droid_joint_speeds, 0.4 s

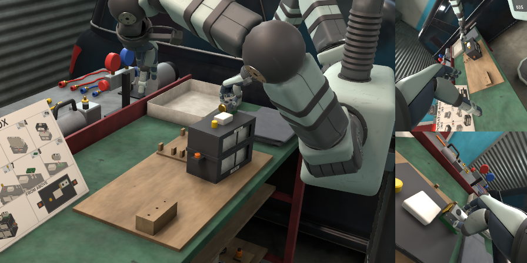R joints 151 28 -41 119 -20 13 -26, 415 -470 207, 4 1 -100, 94 -34 3, 9, tips 12 28 103, 12 61 104, 6 38 52, -8 36 47. L joints 160 41 41 90 41 -68 -95, 441 203 492, 0 -1 -100, -17 98 -1, 81, tips 13 10 103, 18 -89 104, 3 -89 105, -11 -90 102. Torso joints 797. Camera 63 1171 859, 24 -88 -41, -96 -29 6

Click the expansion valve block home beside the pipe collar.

[0.08, -0.06, -0.04, 0.02, 0.01, -0.07, 0.03, 1.00, -0.006, -0.028, 0.029, -0.008, 0.024, 0.032, 0.000, 0.000, 0.000, 0.000, 0.000, 0.000, 0.01, 0.01, -0.01, 0.01, 0.01, 0.00, 0.00, 0.00, 0.000, 0.000, 0.000, 0.000, 0.000, 0.000, 0.000, 0.000, 0.000, 0.000, 0.000, 0.000, 0.000]
